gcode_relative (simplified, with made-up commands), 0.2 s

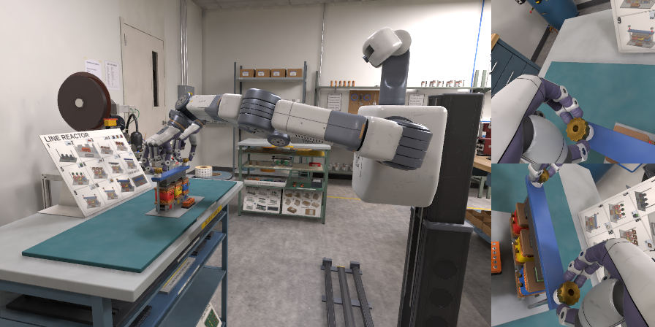R 746 -121 1030, 0 -1 -100, 63 77 0, 28, tips 15 26 124, 24 69 125, 6 69 125, -10 40 66, -21 39 59. L 749 91 1030, 0 0 -100, -69 -72 0, 28, tips 15 -26 124, 24 -69 126, 7 -69 125, -10 -40 66, -22 -39 59. Base. Camera 277 977 1223, 20 -96 -18, -98 -21 2

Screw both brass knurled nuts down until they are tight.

T1 G91 G1 X0.1 Y0.1 Z0.5 A0.0 B0.0 C-11.4 S21.8
T1 M100 (thumb) -0.5 -5.1 2.0
T1 M100 (index) 1.0 -2.2 1.0
T1 M100 (middle) 0.0 -2.3 2.0
T1 M100 (ring) 0.1 1.0 0.6
T1 M100 (little) 0.0 0.0 1.8
T2 G91 G1 X0.0 Y-0.1 Z-0.3 A0.1 B0.1 C-11.3 S5.8
T2 M100 (thumb) 3.3 -27.6 -12.4
T2 M100 (index) -1.9 15.9 -5.2
T2 M100 (middle) -1.0 14.4 -5.6
T2 M100 (ring) 0.0 0.0 -2.0
T2 M100 (little) 0.9 0.6 -2.9
